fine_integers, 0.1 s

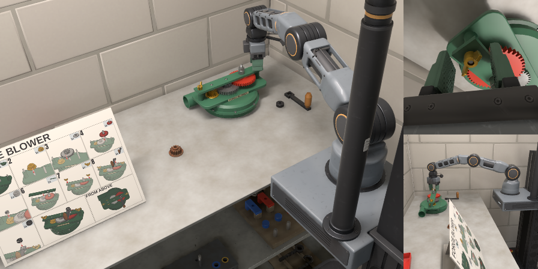R 683 -129 131, 0 0 -100, -87 49 0, 50. Base. Camera -552 786 1015, 69 -37 -62, -52 -85 -7
68296,-12901,13071,15899,-27075,63,4993,0,0,0

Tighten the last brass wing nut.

68297,-12894,13044,21982,-22430,66,4993,5,2,2
